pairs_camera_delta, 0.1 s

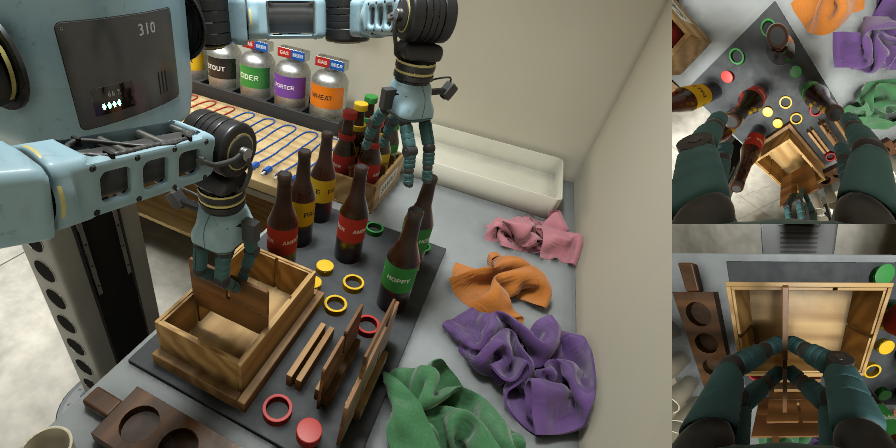R -162 80 619, -11 80 60, 41 -51 75, 0, tips 19 -6 130, 19 8 131, -19 8 131, -19 -7 130. L 101 -112 705, -11 80 59, 45 57 -69, 112, tips 19 66 131, 19 -66 131, -19 -66 131, -19 66 131. Base. Camera 608, 11 -80 -59

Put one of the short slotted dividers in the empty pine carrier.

R: position x=-3 y=+24 z=+18 rotation rx=+0.0 ry=+0.1 rz=-0.1 grip=+1 thumb thumb_x=+0 thumb_y=+24 thumb_z=-15 index index_x=+0 index_y=-36 index_z=-28 middle middle_x=+0 middle_y=-36 middle_z=-27 ring ring_x=+0 ring_y=+34 ring_z=-26 | L: position x=+0 y=+0 z=+0 | base forward=+0 left=+0 turn_left=+0.0
